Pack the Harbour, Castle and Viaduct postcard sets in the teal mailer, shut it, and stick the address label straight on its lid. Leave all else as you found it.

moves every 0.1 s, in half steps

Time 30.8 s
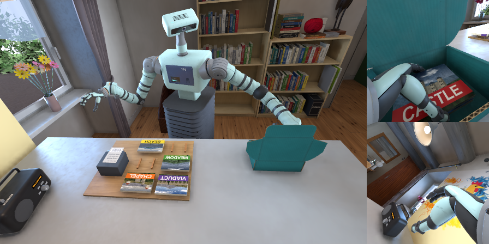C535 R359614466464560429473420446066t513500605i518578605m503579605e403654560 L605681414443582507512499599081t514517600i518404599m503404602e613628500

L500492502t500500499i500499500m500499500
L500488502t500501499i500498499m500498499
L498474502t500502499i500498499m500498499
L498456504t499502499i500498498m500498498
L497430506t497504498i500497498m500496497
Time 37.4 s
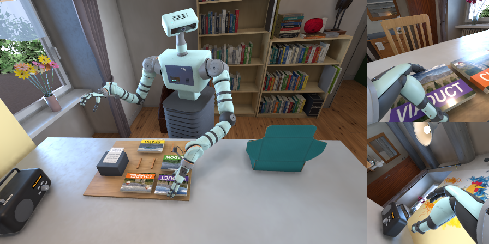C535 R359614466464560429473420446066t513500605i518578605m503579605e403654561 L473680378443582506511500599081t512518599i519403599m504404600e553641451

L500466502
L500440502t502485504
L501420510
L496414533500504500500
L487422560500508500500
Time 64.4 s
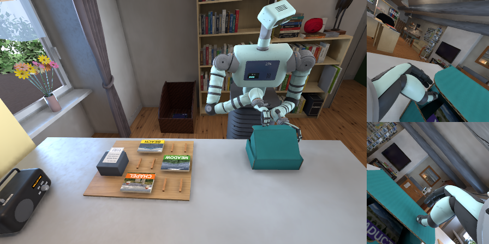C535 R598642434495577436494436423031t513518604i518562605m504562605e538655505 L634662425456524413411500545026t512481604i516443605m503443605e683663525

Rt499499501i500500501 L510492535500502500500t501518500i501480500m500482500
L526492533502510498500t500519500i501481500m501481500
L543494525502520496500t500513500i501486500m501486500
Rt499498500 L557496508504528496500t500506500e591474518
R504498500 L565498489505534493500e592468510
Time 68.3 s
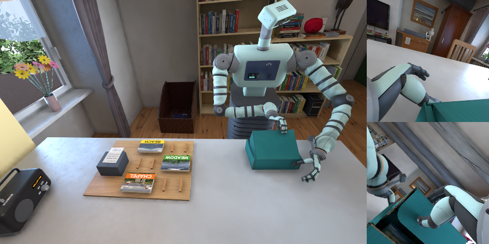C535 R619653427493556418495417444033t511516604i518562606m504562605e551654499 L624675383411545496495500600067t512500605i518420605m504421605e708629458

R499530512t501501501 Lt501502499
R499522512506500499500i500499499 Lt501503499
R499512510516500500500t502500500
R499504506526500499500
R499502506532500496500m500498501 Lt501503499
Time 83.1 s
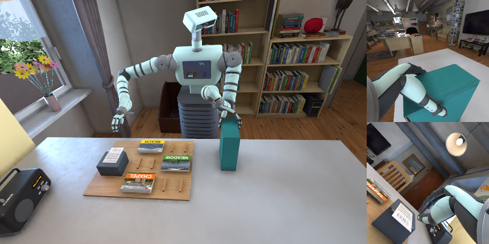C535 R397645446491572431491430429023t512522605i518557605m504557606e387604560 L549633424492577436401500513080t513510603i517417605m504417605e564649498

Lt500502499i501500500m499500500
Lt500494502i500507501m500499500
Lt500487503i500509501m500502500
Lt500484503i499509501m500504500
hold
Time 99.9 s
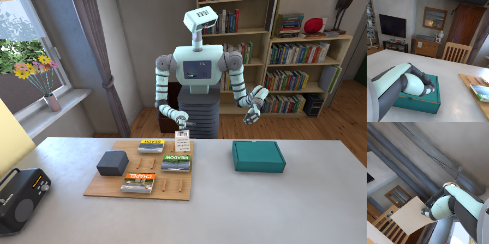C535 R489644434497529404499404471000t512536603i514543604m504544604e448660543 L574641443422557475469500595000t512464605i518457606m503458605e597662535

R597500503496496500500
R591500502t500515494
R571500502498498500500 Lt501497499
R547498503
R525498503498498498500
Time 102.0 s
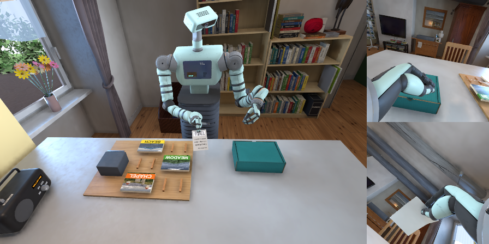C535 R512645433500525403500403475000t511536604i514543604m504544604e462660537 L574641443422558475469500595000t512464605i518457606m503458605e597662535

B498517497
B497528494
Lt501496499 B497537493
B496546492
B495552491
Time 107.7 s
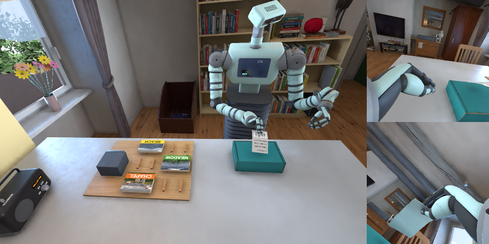C535 R588645423488526404497403475000t512536604i519543605m503545605e551660532 L651641426420558484481500598000t512464605i518457606m503458605e685662514

hold
hold
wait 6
Lt501496499
R498502502 L494498501
R496510500498500500500 L485500496500502500500e503498494
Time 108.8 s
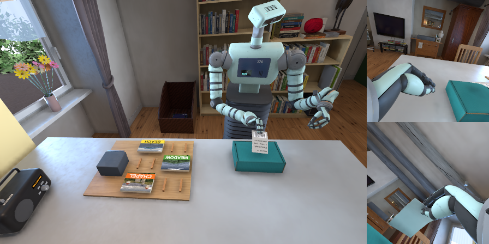C535 R588646423488525404497403475000t512536604i519543605m503545605e551660532 L650641425420557484481500598000t512464605i518457606m503458605e684662514

R492522499496500500500 L472504487498506500500t501497499e511496487
R487536495496500500500 L453510477498508500500e498498478
R490542497 L436516469498510500500
R494538501 L423518462496514498500e473498461
R496530504506500499500 L417518461496514498500e485492455
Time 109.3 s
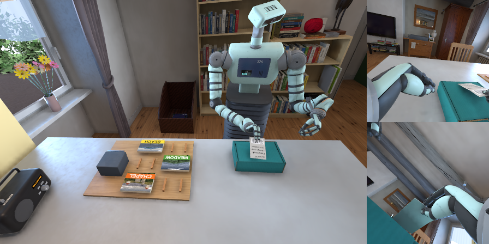C535 R586655422488523403497403477000t512536604i519543605m503545605e549659531 L636645418419557490490502599000t512464605i518457606m503458605e682661507

R499522510514500498500t508516493i498489495m500492496 L417520461496514500500
R501518512516500496500 L417520459496514500500
R501512510512500497500 L415520459496514500500e478486446
R499506506508500499500 L419520461496514500500e484482445
Ri495488494m501494497 L429518464496512498500
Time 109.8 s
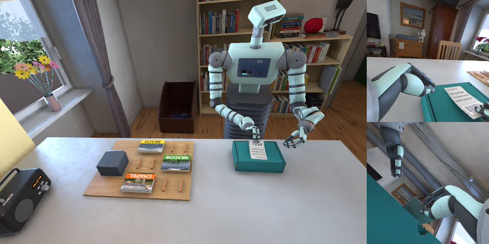C535 R586661424488534407496406466000t514535604i522543605m502544605e550660534 L614652407418557500504505600000t512464605i518457606m503458605e676658493

L442512472496510498500
L462506482498506500500
L479502492
L492498499
L498496502498500500500
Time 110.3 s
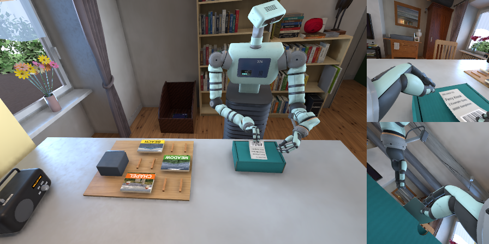C535 R586661424488534407496406466000t514535604i521543605m502544605e550660534 L604654402418557503509507599000t512464605i518457606m503458605e671655488

hold
Ri495487494
hold
hold
Ri494487493m502493496
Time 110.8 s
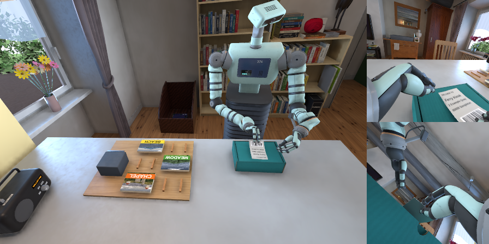C535 R586661424488534407496406466000t515535604i523542605m502544605e550660534 L604654402418557503509507599000t512464605i518457606m503458605e671656488

hold
hold
Rt504517492i500489494m500495497
hold
Rt500517493m500499500
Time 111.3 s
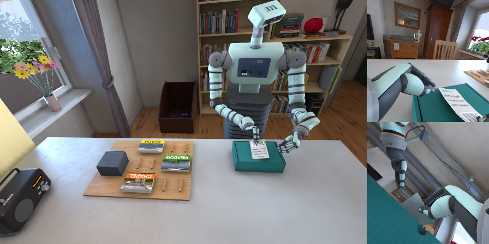C535 R586661424488534407496406466000t519535604i520543605m504540603e550660534 L604654402418557503509507599000t512464605i518457606m503458605e671656488

Ri497486494
hold
Rt497517492i496486493m500497498
hold
hold
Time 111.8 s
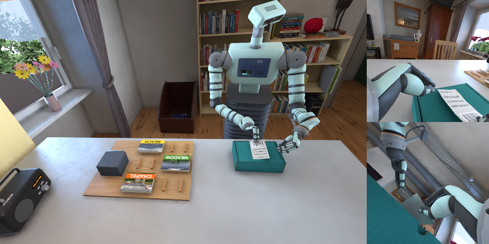C535 R586661424488534407496406466000t518535604i519543605m504541603e550660534 L604654402418557503509507599000t512464605i518457606m503458605e671656488

Rt497517492m500498499
hold
hold
hold
Rt496517493i497487494m500499500
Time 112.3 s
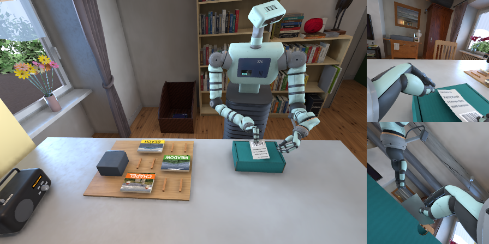C535 R586661424488534407496406466000t517535604i519543605m504541603e550660534 L604654402418557503509507599000t512464605i518457606m503458605e671656488

hold
hold
Rt496518492m500497498
hold
hold
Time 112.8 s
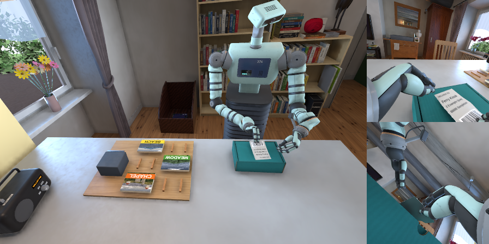C535 R586661424488534407496406466000t517534605i521541604m504543604e550660534 L604654402418557503509507599000t512464605i518457606m503458605e671656488

hold
hold
Rt496519491i495489494
hold
hold
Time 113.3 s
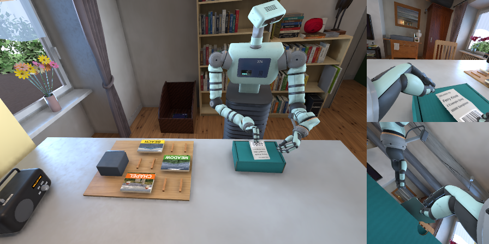C535 R586661424488534407496406466000t515534604i519541604m504543604e550660534 L604654402418557503509507599000t512464605i518457606m503458605e671656488

hold
hold
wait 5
Rt497518492i498489495
hold
hold
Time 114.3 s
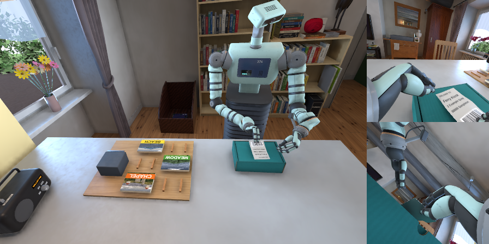C535 R586661424488534407496406466000t513534604i521541604m504544605e550660534 L604654402418557503509507599000t512464605i518457606m503458605e671656488

hold
hold
hold
Rt502518492i495491494m500492496
hold
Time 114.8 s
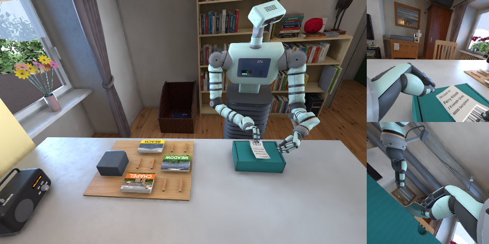C535 R586661424488534407496406466000t510535604i520539604m504546605e550660534 L604654402418557503509507599000t512464605i518457606m503458605e671656488

hold
Rt505518492i499493496
Ri501493497
Rt507517492
hold
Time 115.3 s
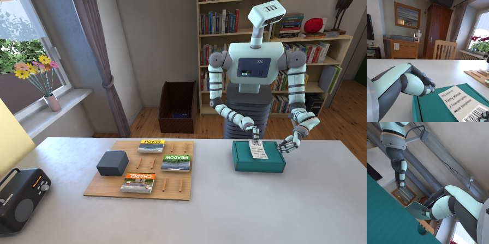C535 R586661424488534407496406466000t509536603i518542604m504545605e550660534 L604654402418557503509507599000t512464605i518457606m503458605e671656488

Rt506517493i499490495
hold
Ri497489494
hold
hold
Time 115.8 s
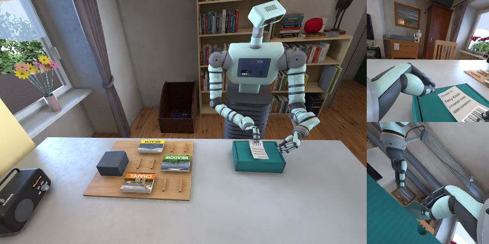C535 R586661424488534407496406466000t511535604i521540604m504545605e550660534 L604654402418557503509507599000t512464605i518457606m503458605e671656488

hold
Rt506518492i496489495
hold
Rt507518492i497490495
Ri501493497
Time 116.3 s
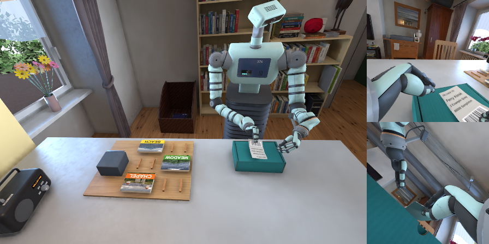C535 R586661424488534407496406466000t509535604i514541604m504545605e550660534 L604654402418557503509507599000t512464605i518457606m503458605e671656488

hold
hold
Ri501491496
hold
Rt507518492i499490495
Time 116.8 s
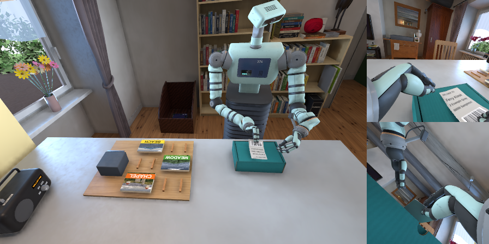C535 R586661424488534407496406466000t511535604i518542605m504545605e550660534 L604654402418557503509507599000t512464605i518457606m503458605e671656488

Ri498489494
hold
Ri501491496
hold
hold
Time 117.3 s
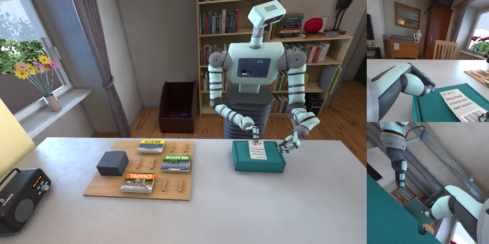C535 R586661424488534407496406466000t512535604i517543605m504544605e550660534 L604654402418557503509507599000t512464605i518457606m503458605e671656488

Ri500489495m500494497
hold
hold
Ri498488494
hold
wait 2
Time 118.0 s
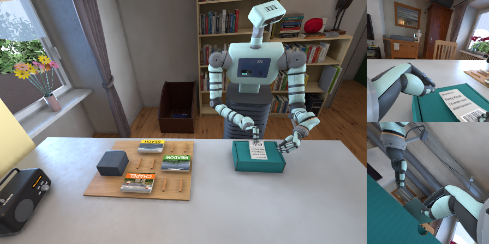C535 R586661424488534407496406466000t513535604i518543604m503544605e550660534 L604654402418557503509507599000t512464605i518457606m503458605e671656488

hold
hold
hold
hold
hold
hold
hold
hold
hold
hold
Rt504518492
hold
hold
hold
hold
hold
hold
hold
hold
hold
hold
hold
hold
hold
hold
hold
hold
hold
Rt503518492
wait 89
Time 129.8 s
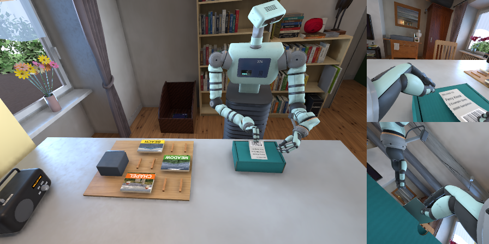C535 R586661424488534407496406466000t513535604i518543604m503544605e550660534 L604654402418557503509507599000t512464605i518457606m503458605e671656488

R500494502 L490498503
R500492502500502500500 L478498504e499496492
L460500507e498494486
L445502508e490492485
L433502512e480492484
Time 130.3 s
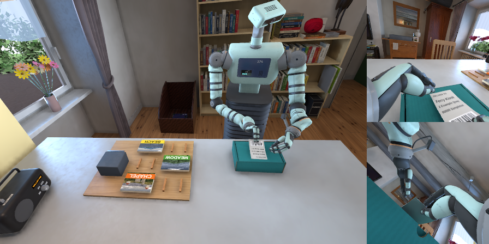C535 R586660424487534407495406466000t513535604i518543604m503544605e551661535 L594655403418557503509507599000t512464605i518457606m503458605e670655486

L431504512e478492484
L443512511e484492486
L463518508e489496491
R500496502 L482518504e496498496
L496516502e506498495
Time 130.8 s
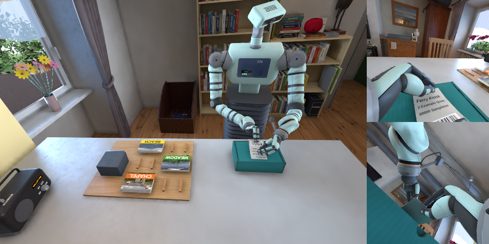C535 R586660424488534407495406466000t513535604i518543604m503544605e551661535 L583660405418557503509507599000t512464605i518457606m503458605e666653483

L500508502
hold
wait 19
Li500502499
L500500502
L500504502
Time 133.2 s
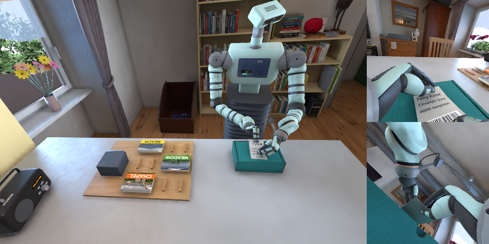C535 R586660424488534407495406466000t513535604i518543604m503544605e551661535 L583662405418557503509507599000t512464605i519457606m503458605e667653483

L500508502i499503499
L500512502
L498512504
L498510504
L498510502i500503499
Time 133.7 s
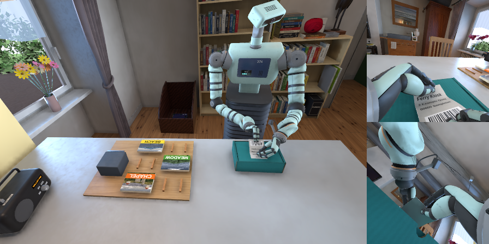C535 R586660424487534407495406466000t513535604i518543604m503544605e551661534 L583664405418557503509508599000t512464605i518457606m503459605e667654484

L500508502t501496498
L500508502502500498500
hold
hold
Rt501510496i499493497m500497498
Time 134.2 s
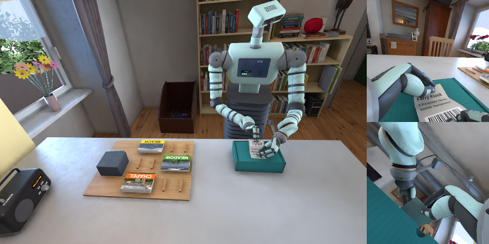C535 R586660424488534407495406466000t513535604i518543605m503544605e551661534 L583664405418557503509507599000t512464604i518457606m503459604e667654484

Rt500501500i500499500m500499500
Rt500499500i500501500m500501500
Rt500498500i500502500m500502500
Rt500498500i500502500m500503500
Rt500497500i500503500m500503500
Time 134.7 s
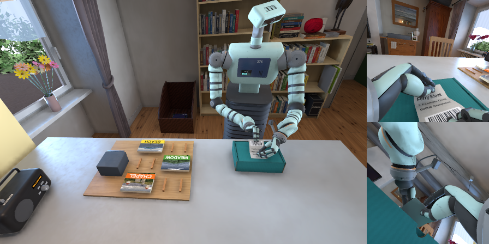C535 R586660424488534407495406466000t512533604i518545605m503546605e551661534 L583664405418557503509507599000t512464604i518457606m503459604e667654484

Rt500493500i500506500m500507500
Rt500491500i500506500
Rt501492500i500505500
Rt501494500
hold
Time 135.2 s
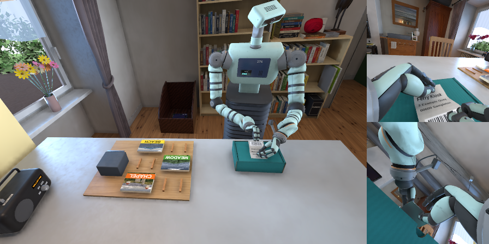C535 R586660424487534407495406466017t513523604i518552605m503553605e551661534 L583664405418557503509507599000t512464604i518457606m503459604e667654484

R500498504
R501498506i500501501
R501496506t500500501
R501496506t500502500
R501498508t500503500 Lm500499501
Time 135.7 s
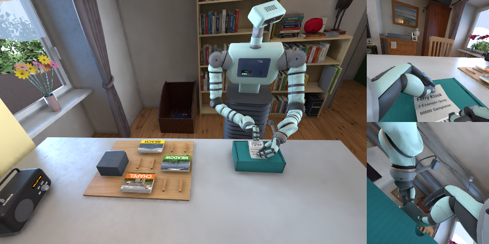C535 R586660425488534407495406466019t513521605i518553606m503553605e551661535 L583664405418557503509507599000t512464604i518457606m503460604e667654484

R501498508t500504500
R501496510t500504500
R501496510t500504500 Lm500499501
R503496510t500504499 Lt500496499
R503496510t500504499
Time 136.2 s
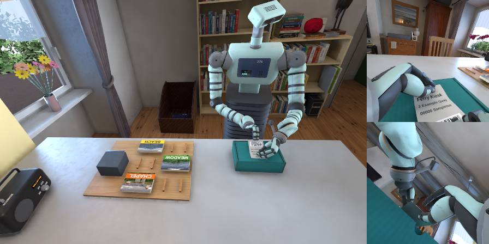C535 R586660427488534407495406466016t513524605i518553606m503553605e551661536 L583664405418557503509507599000t512465604i518457606m504460603e667654484

hold
Rt500501500
Rt500499500
hold
hold
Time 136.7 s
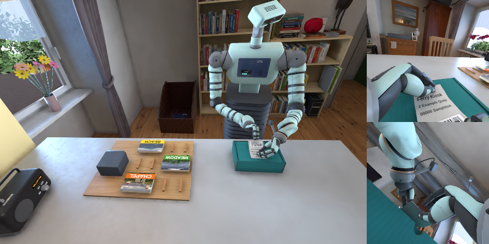C535 R587660427488534407495406466015t513526605i518553606m503553605e551661537 L583664405418557503509507599000t512465604i518457606m504460604e667654484

hold
R500498500
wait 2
R501498508
R502498520
R502496534
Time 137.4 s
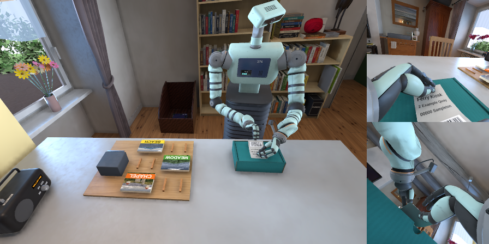C535 R587660429488534407495406466015t513525605i518553606m503553605e551662539 L583664405418557503509507599000t512465604i518457606m504460604e667654484

R497494543502500500500 L500504504
R469482542507496495500 L501490508
R436470536513494488500e448502552 L502476516
R415464530515492486500e435496546 L503476540
R410464526515492486500e434492540 L505492560e520518536
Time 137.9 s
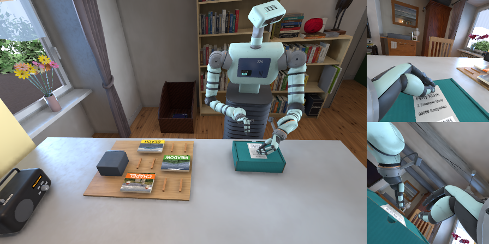C535 R578656438493542409491409459015t513525605i518553606m503553605e541663552 L584662407418558503509507599000t512464604i518457606m504458605e668655487

R418464523515492486500e433488530 L501514546e527510521
R430468518513494488500 L498528520e517502506
R449478510509496493500 L498522504
R468486506506498495500
R486494504 L500508502
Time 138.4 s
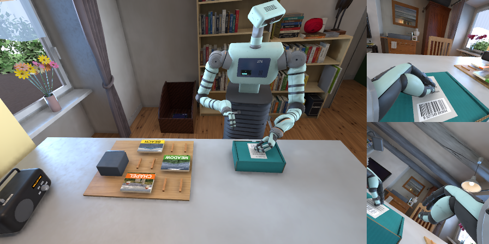C535 R559649443503552415486416448015t513525605i518553606m503553605e525659557 L584665415418557503509508599000t512464604i518457606m504459604e671657490

L500506502
R502498500500500500500 L500490504
L501474512
L504474538
L509490561
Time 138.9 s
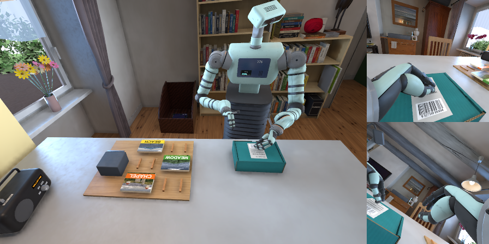C535 R558649443504553415485416447015t513525605i518553606m503553605e525659557 L584662418418558503509507599000t512464604i518457606m504458605e672658493

L506512550
L502530522
L500524504
hold
L502508500
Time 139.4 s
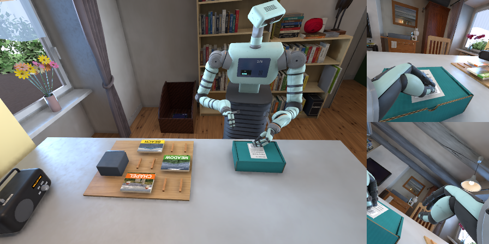C535 R558649444504553415485416447015t513525605i518553606m503553605e525659557 L585665425418557503509507599000t512464604i518457606m504459604e673660499

L502504500
R500498500 L502488500
L501472490
L495468458
L490478427
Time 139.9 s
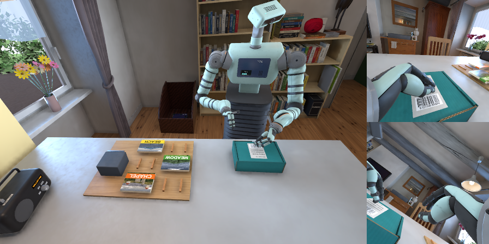C535 R558649443504553415485416447015t513525605i518553606m503553605e525659557 L585661421418558503509507599000t512464604i518457606m504458605e672658494

L488492413
L492504414
L496518446
L500528480
L502520498
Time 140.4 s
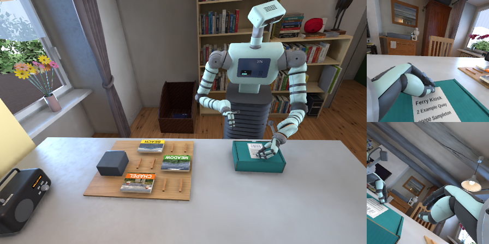C535 R558649443504553415485416447015t513525605i518553606m503553605e525659557 L582664403418557503509507599000t512464604i518457606m504459605e669652481

hold
hold
L500506500
L500490502
L504472504
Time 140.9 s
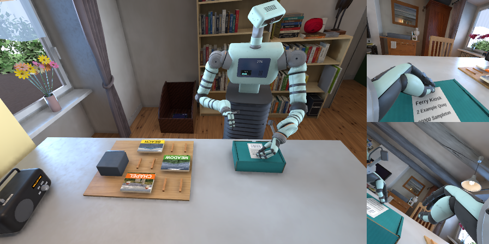C535 R558649444504553415485416447015t513525605i518553606m503553605e525659557 L582664403418558503509507599000t512464604i518457606m504458605e668652481

L517452504
L533444508
L554442514
L574444518
L589452522
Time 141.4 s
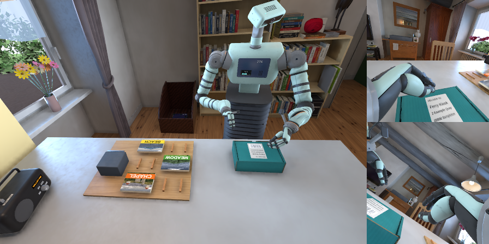C535 R558649444504553415485416447015t513525605i518553606m503553605e525659557 L594650406418558503508507599000t512464604i518457606m504458605e678651481

L596460527
L594466530
L588474528
L569482522
L548486515
